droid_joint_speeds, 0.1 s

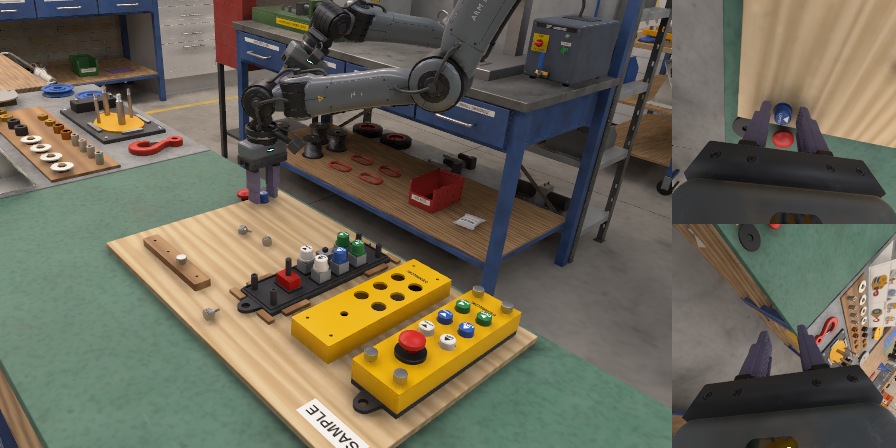R joints 1 15 -21 109 -27 -69 121, 489 -117 184, 52 15 -84, 77 35 53, 38. L joints 14 -7 -17 66 15 -81 -36, 487 103 32, 0 0 -100, 63 78 0, 37. Torso joints 651. Base. Camera 239 1216 565, 7 -88 -47, -99 -10 5

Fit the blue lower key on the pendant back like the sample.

[0.00, 0.00, 0.00, 0.00, 0.00, 0.00, 0.00, 0.60, 0.00, 0.00, 0.00, 0.00, 0.00, 0.00, 0.00, 0.99, 0.000, 0.000, 0.000, 0.00]
